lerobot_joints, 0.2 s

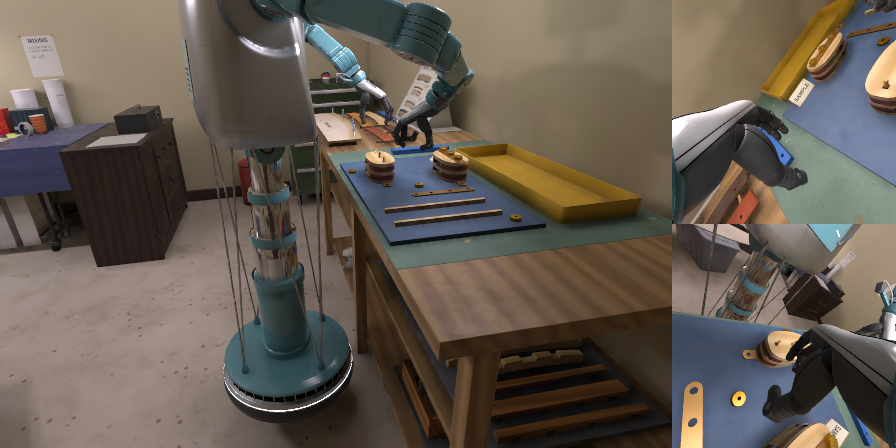R joints 66 45 -89 87 111 -68 -91, 381 -192 973, 0 0 -100, -52 86 0, 29, tips 17 15 109, 17 75 108, 6 44 74. L joints 85 45 -117 115 32 -43 69, 429 134 1001, 0 0 -100, -85 53 0, 63, tips 15 -7 124, 22 -86 126, 4 -85 126. Torso joints 466. Base. Camera -218 -1164 1266, 32 85 -41, 93 -37 -5
{"right_j1.pos": 65.8, "right_j2.pos": 45.3, "right_j3.pos": -89.0, "right_j4.pos": 86.5, "right_j5.pos": 111.4, "right_j6.pos": -67.9, "right_j7.pos": -91.2, "right_grip.pos": 31, "right_thumb_x.pos": 16.7, "right_thumb_y.pos": 15.1, "right_thumb_z.pos": 109.2, "right_index_x.pos": 16.6, "right_index_y.pos": 75.2, "right_index_z.pos": 107.6, "right_middle_x.pos": 5.9, "right_middle_y.pos": 43.7, "right_middle_z.pos": 74.4, "left_j1.pos": 85.3, "left_j2.pos": 44.6, "left_j3.pos": -117.1, "left_j4.pos": 115.1, "left_j5.pos": 31.6, "left_j6.pos": -42.5, "left_j7.pos": 68.8, "left_grip.pos": 66, "left_thumb_x.pos": 14.6, "left_thumb_y.pos": -7.3, "left_thumb_z.pos": 124.4, "left_index_x.pos": 21.6, "left_index_y.pos": -86.0, "left_index_z.pos": 125.8, "left_middle_x.pos": 4.2, "left_middle_y.pos": -85.5, "left_middle_z.pos": 125.6, "t1.pos": 466.3, "forward.pos": 0.0, "left.pos": 0.0, "turn_left.pos": 0.0}

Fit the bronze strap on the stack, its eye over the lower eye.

{"right_j1.pos": 62.6, "right_j2.pos": 53.9, "right_j3.pos": -86.1, "right_j4.pos": 86.2, "right_j5.pos": 113.1, "right_j6.pos": -58.6, "right_j7.pos": -82.8, "right_grip.pos": 20, "right_thumb_x.pos": 17.2, "right_thumb_y.pos": 23.5, "right_thumb_z.pos": 106.3, "right_index_x.pos": 16.6, "right_index_y.pos": 70.2, "right_index_z.pos": 107.6, "right_middle_x.pos": 5.7, "right_middle_y.pos": 43.4, "right_middle_z.pos": 74.3, "left_j1.pos": 85.1, "left_j2.pos": 44.6, "left_j3.pos": -117.1, "left_j4.pos": 115.0, "left_j5.pos": 31.5, "left_j6.pos": -42.4, "left_j7.pos": 68.9, "left_grip.pos": 66, "left_thumb_x.pos": 14.8, "left_thumb_y.pos": -6.5, "left_thumb_z.pos": 124.4, "left_index_x.pos": 21.5, "left_index_y.pos": -85.6, "left_index_z.pos": 125.8, "left_middle_x.pos": 4.3, "left_middle_y.pos": -85.6, "left_middle_z.pos": 125.7, "t1.pos": 467.4, "forward.pos": 0.0, "left.pos": 0.1, "turn_left.pos": 0.0}
